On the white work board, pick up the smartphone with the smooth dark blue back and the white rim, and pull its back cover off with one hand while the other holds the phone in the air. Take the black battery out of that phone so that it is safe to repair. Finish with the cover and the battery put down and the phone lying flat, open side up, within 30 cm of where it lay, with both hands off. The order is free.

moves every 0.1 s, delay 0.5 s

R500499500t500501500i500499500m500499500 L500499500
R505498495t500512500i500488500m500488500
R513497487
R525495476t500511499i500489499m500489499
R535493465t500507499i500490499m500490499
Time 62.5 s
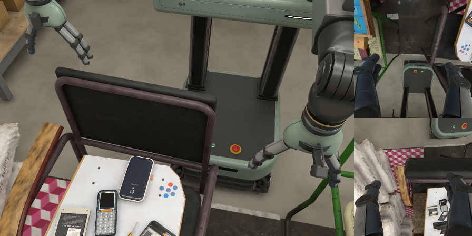C551 R427632409500600500598500480126t500425646i512574647m488574647e446575425 L556635328500600500402500520126t500575645i512426647m488426647e563577351

R543491457499500500500t500506500i500489500m500489500 L501499500
R547490453499500499500t500506500i500488500m500488500
R548490452t500506500i500488500m500488500
R548491451t500507500i500488500m500488500
R548492451t500508500i500488500m500488500
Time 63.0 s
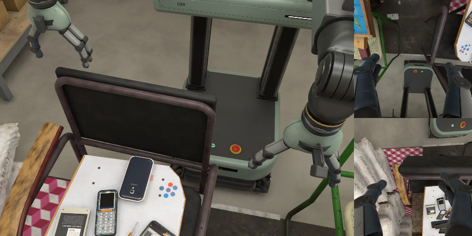C551 R432631404500600500598500480106t500438646i512560647m488560647e448574422 L556635328500600500402500520126t500575645i512426647m488426647e563577351

R548495452499500499500t500509500i500495500m500495500
R547504453t500509500i500495500m500495500
R544518456t500509500i500496500m500496500
R538534462t500509500
R530548470499500500500t500502500i500496500m500496500
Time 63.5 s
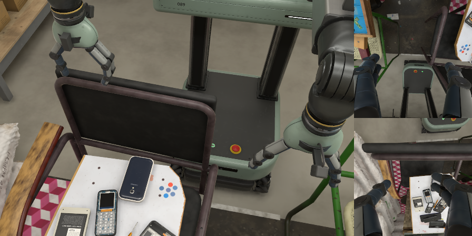C551 R451627384500600500598500480079t500447646i512543647m488543647e463571407 L556635328500600500402500520126t500575645i512426647m488426647e563577351

R523556478t500510499i500490499m500490499
R518561483t500504500i500497500m500497500
R514555487499500499500t500512498i500493499m500493499
R510545490t500499500i500505500m500505500
R506529494
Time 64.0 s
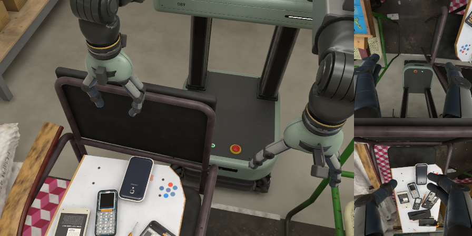C551 R469634365501600499598499480059t500460646i512536647m488536647e477574390 L556635328500600500402500520126t500575645i512426647m488426647e563577351

hold
hold
R501500500
hold
hold
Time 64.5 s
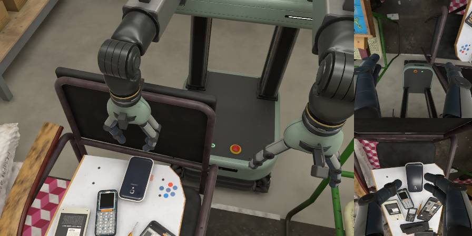C551 R476656358502600499598498480046t500468645i512531646m488531646e483593383 L556635327500600500402500520126t500575645i512426647m488426647e563577351

hold
hold
R500498500
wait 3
R500508500t500492500i500507500m500507500
R500519500t500491500i500509500m500509500
R500530500501500500500t500492500
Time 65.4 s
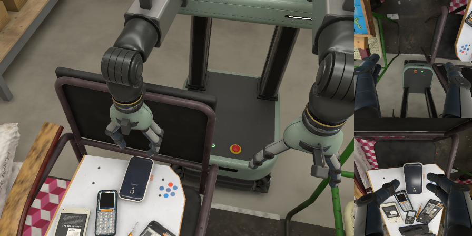C551 R477659358502600498598498480054t500464645i512535646m488535646e483596383 L556635328500600500402500520126t500575645i512426647m488426647e563577351

R501535499501499500500
R501535499
R501532500
R500525500
R500518500
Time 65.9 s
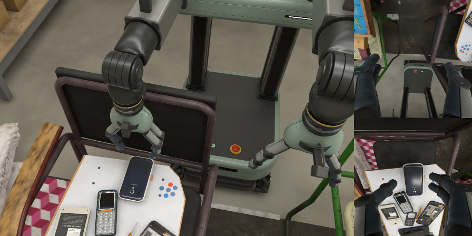C551 R476662358502600498598498480067t500458645i512541646m488541646e483598383 L556635328500600500402500520126t500575645i512426647m488426647e563577351

R500512500
R501508500
hold
hold
hold
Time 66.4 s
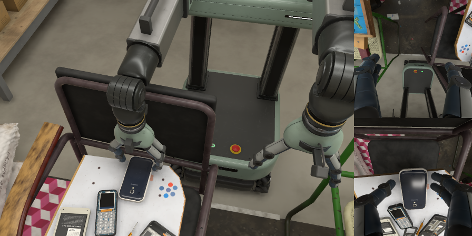C551 R477676357502600499598498481071t500455645i512544646m488544646e483610381 L556635328500600500402500520126t500575645i512426647m488426647e563577351

R500499500 L500500500
R500498500t500505500i500495500m500495500
hold
Rt500505500i500495500m500495500
Rt500505500i500495500m500495500
Rt500505500i500495500m500495500
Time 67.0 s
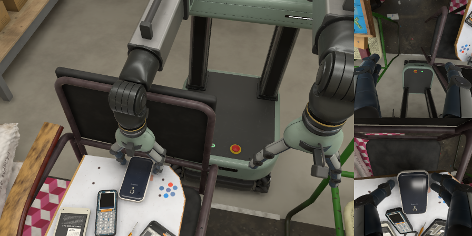C551 R477678357501600499598499481072t500455645i512544646m488544646e484613381 L556635328500600500402500520126t500575645i512426647m488426647e563577351

Rt500505500i500495500m500495500
Rt500499500i500500501m500500501
Rt500503500i500498500m500498500
Rt500507499i500496499m500495499
Rt500510499i500493499m500493499
Rm500493499
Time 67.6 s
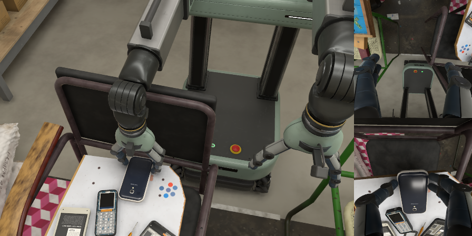C551 R477678357502600499598498481059t500462645i512537646m488538646e483613381 L556636327500600500402500520126t500575645i512426647m488426647e563577351

Rt500510498i500493499m500493499
Rm500492499
hold
Rt500509499
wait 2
R501499505
R502499510
R502499514
R503500515
R503500515
R503500516501500500500
R503499515
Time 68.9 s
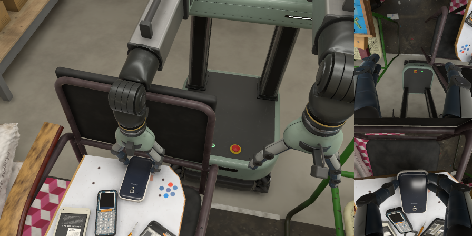C551 R477678358502600499598498481056t500463645i512536646m488537646e483612382 L556636327500600500402500520126t500575645i512426647m488426647e563577351

R503499514t500507499i500495499m500494499
R502500510t500502500i500498500m500498500
Rt500499500i500501500m500501500
Rt500497500i500504500m500503500
Rt500495500i500506500m500505500
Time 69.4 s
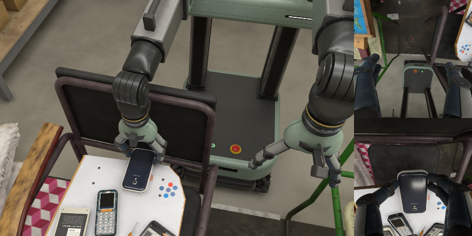C551 R478678364502600499598498481056t500463645i512536646m488537646e485612387 L556636328500600500402500520126t500575645i512426647m488426647e563577351

Rt500492500i500508500m500508500
Rt500494500i500505500m500505500
Rt500497500
hold
hold
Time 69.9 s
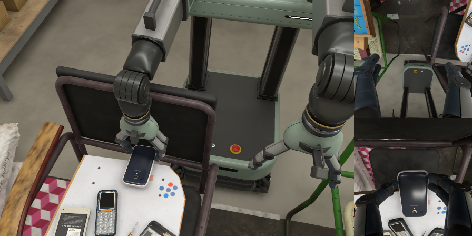C551 R479678366502600502598498480060t500461645i512538646m488539646e485612389 L556636327500600500402500520126t500575645i512426647m488426647e563577351

R500499500500500500500
R500500498503500499500
R499502497503500499500
R500504497502500500500
R500504498501500500500
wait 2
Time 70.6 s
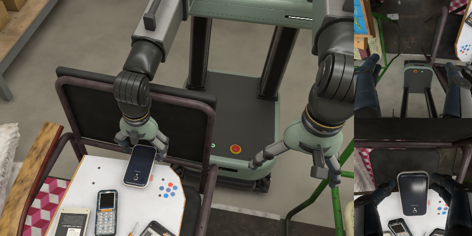C551 R479679367502600503598498480072t500455645i512544646m488544646e485613388 L556636327500600500402500520126t500575645i512426647m488426647e563577351

hold
Rt500505500i500495500m500495500
hold
Rt500505500i500495500m500495500
Rt500505500i500495500m500495500
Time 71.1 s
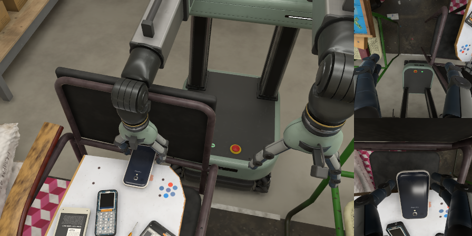C551 R478680366503600507598498480072t500455645i512544646m488544646e484614385 L556636327500600500402500520126t500575645i512426647m488426647e563577351

Rt500505500i500495500m500495500
Rt500500499i500500501m500495500
Rt500510498i500493499m500493499
Rt500521496i500485498m500486498
Rt500530492i500478495m500479496
Rt500528493
Rt500529492i500477495m500477495
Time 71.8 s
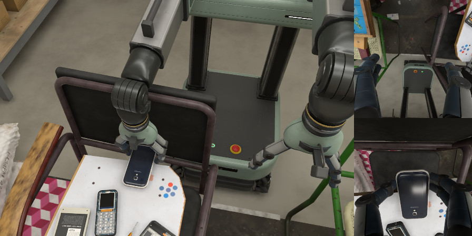C551 R478680366503600507598498480062t500460645i512539647m488538647e484614385 L556636327500600500402500520126t500575645i512426647m488426647e563577351

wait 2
R500496500
R500494500
R500491500
R500489500
R500485500
R500480499
R500478498
R500480497
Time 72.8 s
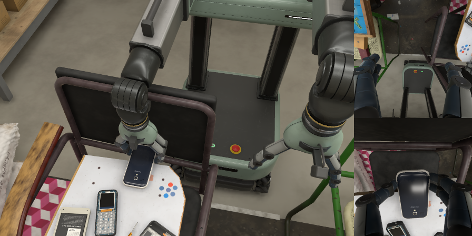C551 R478679366503600507598498480058t500463645i512537646m488538646e484614385 L556636327500600500402500520126t500575645i512426647m488426647e563577351

R500486498
hold
hold
hold
hold
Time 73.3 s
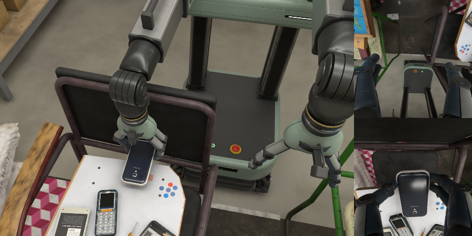C551 R478673365503600507598498480058t500463645i512538646m488538646e484608384 L556636327500600500402500520126t500575645i512426647m488426647e563577351

R500493500 L492501505502504505500t500488500i500512500m500512500
R500486500 L483504509504508509500
R500476499 L475508514507511514500t500489500i500511500m500511500
R500467499 L471510516508513516500t500493499i500510499m500510499
R500460498 L469510517508514518500t500494500i500511500m500511500
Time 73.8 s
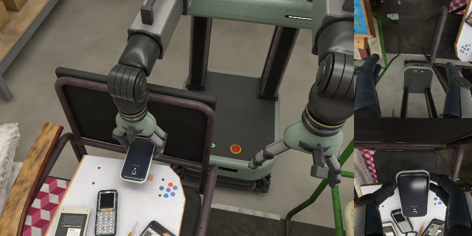C551 R478670365503600507598498480058t500463645i512538646m488538646e484606384 L556636327500600500402500520126t500575645i512426647m488426647e563577351

R500455498 L468510517508515519500t500494500i500511500m500511500
R500453497 L468508517508514520500t500493500i500510500m500510500
R500452497500501500500 L469506517507514520500t500493500i500505500m500505500
R500452497500504499500 L470504517507513520500t500492500i500504500m500504500
R500451496499507499500 L470502517506513521500t500499500i500501500m500501500
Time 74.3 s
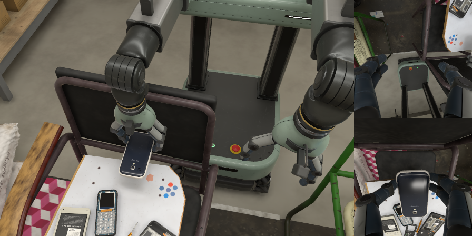C551 R478662364503600507598498480058t500463645i512538646m488538646e484601384 L547638332485599509407483532102t500561646i512442647m488442647e563579351

R500450496499511498500 L471500516505513521500t500496500i500507500m500507500
R501450495498514497500 L473499515505512521500t500498500i500501500m500501500
R502452496498517497500 L474496514504511521500i500502500m500502500
R502455496498518496500 L475495514504511522500t500488500i500507500m500507500
R502458496498518496500 L476493513503510523500t500498500i500499500m500499500
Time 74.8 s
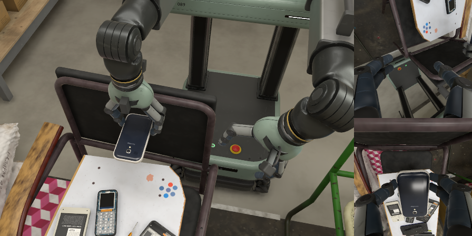C551 R478643363504600507598498478058t500463645i512538646m488538646e484585383 L533641340462589524423455546081t500551646i512453647m488453647e564587349

R502459495498519496500 L477492512502510523500
R502459495498519496500 L479491511502509523500i500495500m500495500
R502459495498519496500 L480489511501508524500
R502460496498519496500 L482488510501507524500
R503462496498519497500 L484487508501506524500
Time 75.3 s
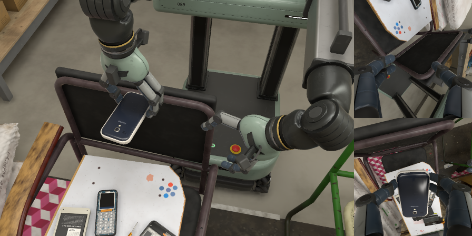C551 R479623361509600503590493457058t500463645i512537646m488538646e482569382 L521640346443573538450432554069t500544646i512458647m488458647e564594347

R505464495499519497500 L486485507500506524500
R508466494499518496500 L487485506500505524500
R510468493500518496500 L488484505499504524500
R513471493500519496500 L490484504499503525500
R516474492501519496500 L492483502499502525500
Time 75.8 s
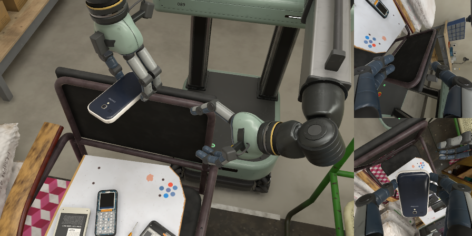C551 R480606359515599497575487435058t500463645i512537646m488537646e479555383 L512636351427549548482419556076t500547646i512454647m488454647e564602346

R519477491501519496500 L494482501498501525500
R522481490501519496500 L496482500498499525500
R525484489502518496500 L498483499498498524500
R527487489502518496500 L500483497498498524500
R529489488503518496500 L501483496498497524500
